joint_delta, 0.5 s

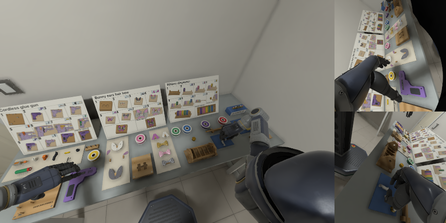R joints 69 45 -33 49 57 -112 -121, 363 -480 34, 1 5 -100, 12 99 5, 5, tips 18 32 106, 18 61 107, 7 43 74, -10 40 66, -21 39 60. L joints 101 23 -50 121 67 -115 -82, 310 352 179, 27 17 -95, -43 90 4, 96, tips 15 12 123, 21 -106 124, 4 -106 125, -13 -107 122, -28 -104 102. Torso joints 626. Base. Camera 110 -22 688, 66 -18 -73, -26 -96 0

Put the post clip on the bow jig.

R497494497496496507493501t500500500i500500500m500500500r500500500l500500500 Lt500500500
